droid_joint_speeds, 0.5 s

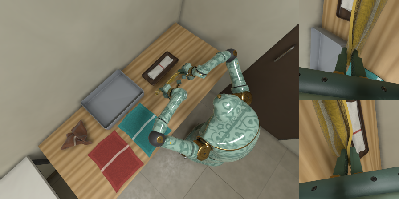R joints 135 33 -82 114 -144 112 -46, 615 -103 190, 67 3 -74, 74 -3 67, 8. L joints 147 33 -96 114 -132 101 -36, 611 104 192, 67 0 -74, -74 -4 -67, 10. Torso joints 88. Base. Camera 364 448 1180, 25 -22 -94, -72 -70 -2

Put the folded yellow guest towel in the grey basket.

[0.00, 0.01, 0.00, 0.00, 0.00, 0.00, 0.00, 0.94, 0.00, -0.01, 0.00, -0.01, 0.00, 0.00, 0.00, 0.95, 0.000, 0.061, 0.264, -0.002]
